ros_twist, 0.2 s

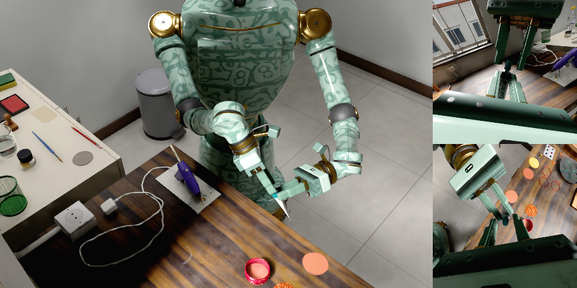R 665 54 197, 32 50 -81, 94 -4 35, 34. L 675 79 171, 40 -91 -10, -81 -30 -49, 20. Camera 1386 -71 1040, -72 -1 -69, 1 100 -3

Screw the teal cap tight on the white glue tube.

right_twist: {linear: {x: 0.000, y: 0.000, z: 0.000}, angular: {x: 0.00, y: 0.00, z: 0.00}}
right_gripper: {position: 0.034}
left_twist: {linear: {x: -0.002, y: 0.001, z: 0.000}, angular: {x: 0.01, y: 0.02, z: -0.01}}
left_gripper: {position: 0.019}
